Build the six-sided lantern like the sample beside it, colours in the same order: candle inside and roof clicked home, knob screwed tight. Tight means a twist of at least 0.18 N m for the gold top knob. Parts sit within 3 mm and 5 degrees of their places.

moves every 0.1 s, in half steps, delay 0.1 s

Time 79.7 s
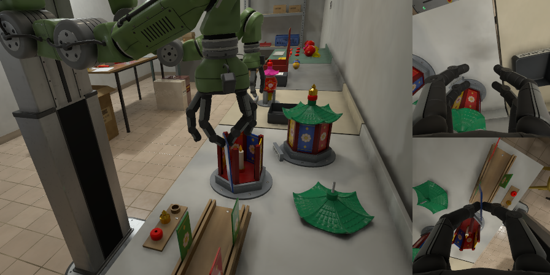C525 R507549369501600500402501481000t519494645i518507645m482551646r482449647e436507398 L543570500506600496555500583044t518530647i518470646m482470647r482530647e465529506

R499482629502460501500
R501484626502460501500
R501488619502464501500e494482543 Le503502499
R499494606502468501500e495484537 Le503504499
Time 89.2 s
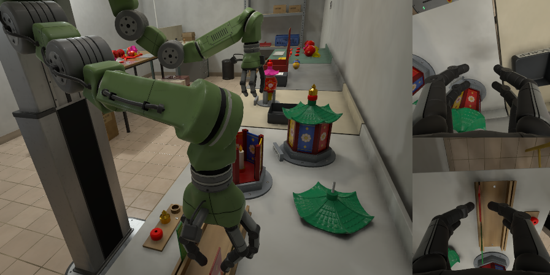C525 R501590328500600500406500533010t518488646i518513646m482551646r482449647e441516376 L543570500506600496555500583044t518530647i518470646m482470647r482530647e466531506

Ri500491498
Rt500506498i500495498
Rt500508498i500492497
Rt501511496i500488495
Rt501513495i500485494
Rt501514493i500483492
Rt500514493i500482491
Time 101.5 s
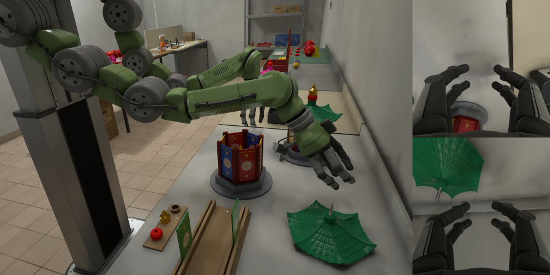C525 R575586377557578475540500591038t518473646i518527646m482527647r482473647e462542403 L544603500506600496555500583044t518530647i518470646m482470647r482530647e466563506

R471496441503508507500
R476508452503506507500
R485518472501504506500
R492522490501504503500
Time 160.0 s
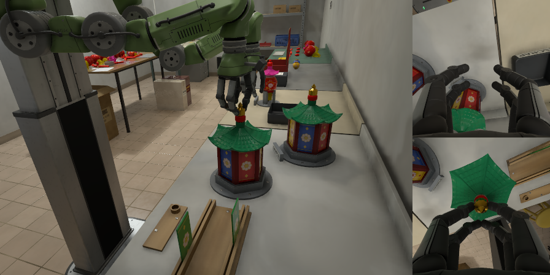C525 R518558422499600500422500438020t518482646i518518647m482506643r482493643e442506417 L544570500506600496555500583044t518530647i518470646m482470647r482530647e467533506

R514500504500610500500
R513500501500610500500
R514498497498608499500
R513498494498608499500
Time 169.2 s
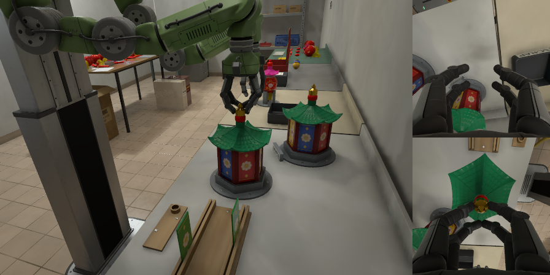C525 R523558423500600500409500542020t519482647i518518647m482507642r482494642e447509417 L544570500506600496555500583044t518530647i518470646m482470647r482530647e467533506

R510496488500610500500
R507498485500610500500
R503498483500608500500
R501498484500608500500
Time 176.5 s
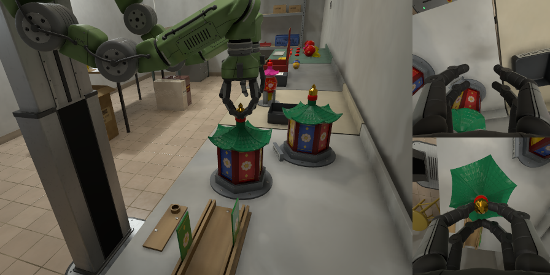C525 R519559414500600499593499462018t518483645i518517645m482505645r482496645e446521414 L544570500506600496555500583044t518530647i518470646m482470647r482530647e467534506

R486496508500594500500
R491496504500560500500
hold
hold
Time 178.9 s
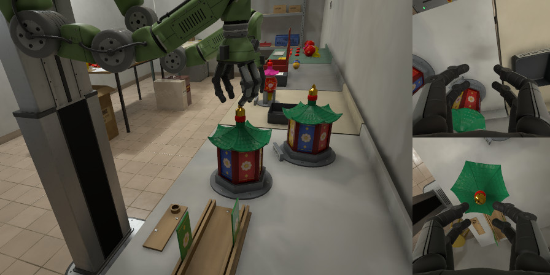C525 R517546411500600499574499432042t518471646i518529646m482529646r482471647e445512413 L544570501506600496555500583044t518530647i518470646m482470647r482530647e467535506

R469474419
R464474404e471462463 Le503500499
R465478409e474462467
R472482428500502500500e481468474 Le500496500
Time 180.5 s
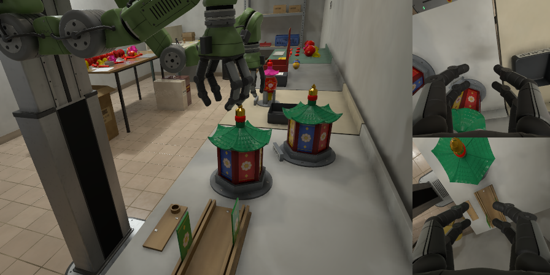C525 R508541387500600500573500432042t518471646i518529646m482529646r482471647e437504404 L544570500506600496555500583044t518530647i518470646m482470647r482530647e467535506

hold
hold
hold
hold
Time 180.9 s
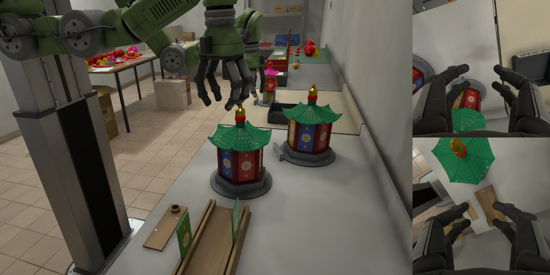C525 R508541387500600500573500432042t518471646i518529646m482529646r482471647e437504404 L544570500506600496555500583044t518530647i518470646m482470647r482530647e467535506

done
